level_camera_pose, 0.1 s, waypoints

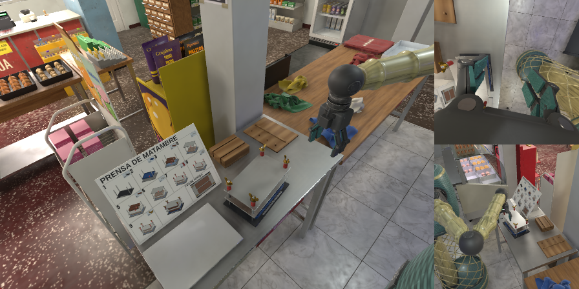R 323 569 577, 1 100 -1, 53 -1 -85, 80. Base. Camera 1722, -5 69 73, 100 8 0
R581642394501600499553499415080 B500500500

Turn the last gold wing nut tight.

done
